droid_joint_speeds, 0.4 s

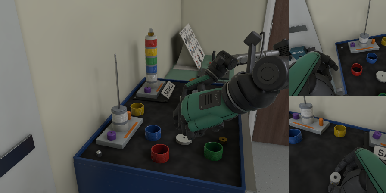R joints 31 57 -44 117 -134 51 -116, 480 -131 21, 2 50 -87, 100 -5 0, 17, tips 15 23 125, 16 67 126, 6 44 74, -10 40 66, -21 39 60. L joints 68 94 -62 130 82 -46 59, 430 245 172, 6 -49 -87, -99 -13 0, 40, tips 15 -9 125, 15 -85 125, 6 -43 74, -10 -40 66, -21 -39 60. Torso joints 351. Base. Camera 399 733 461, 26 -87 -41, -96 -28 -3

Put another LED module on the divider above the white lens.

[0.00, 0.00, 0.00, 0.00, 0.00, 0.00, 0.00, 1.00, -0.001, 0.011, 0.000, 0.000, -0.014, 0.000, 0.000, 0.000, 0.000, 0.000, 0.000, 0.000, 0.000, 0.000, 0.000, 0.00, 0.00, 0.00, 0.00, 0.00, 0.00, 0.00, 0.59, 0.000, 0.000, 0.000, 0.000, 0.000, 0.000, 0.000, 0.000, 0.000, 0.000, 0.000, 0.000, 0.000, 0.000, 0.000, 0.000, 0.000, 0.000, 0.000]
